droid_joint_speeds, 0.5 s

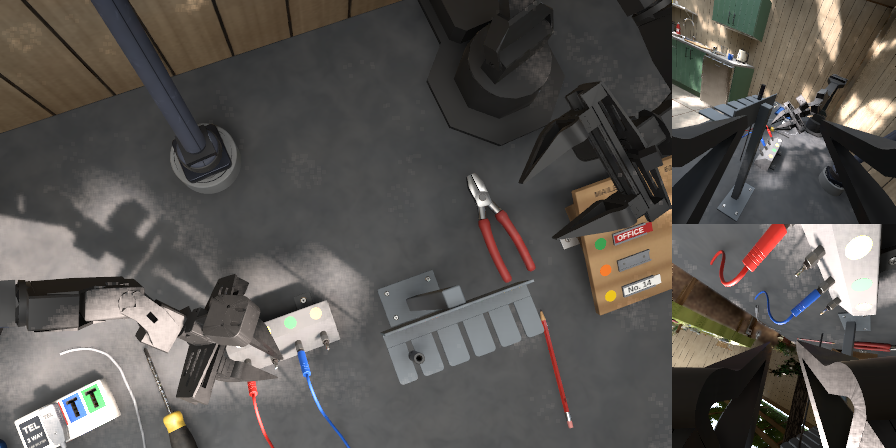R joints 70 11 109 107 -28 -112, 320 -15 146, 66 51 -56, -74 59 -33, 23. L joints -14 -31 135 86 92 93, 281 316 331, 19 -98 -5, -93 -19 31, 66. Camera 294 73 916, -13 7 -99, 41 91 1

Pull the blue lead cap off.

[-0.12, 0.13, -0.28, 1.20, -0.01, 0.31, 0.65, 0.00, 0.00, 0.00, 0.00, 0.00, 0.00, 0.00]
